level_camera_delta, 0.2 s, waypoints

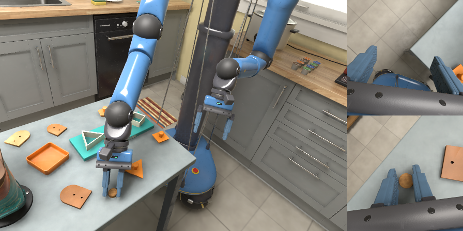R -83 585 359, 3 83 -56, -100 0 -6, 27. L 212 496 565, -9 89 -45, -98 0 19, 94. Camera 610, 10 61 78, 99 -16 0

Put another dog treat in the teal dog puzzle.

R500499501500500500497
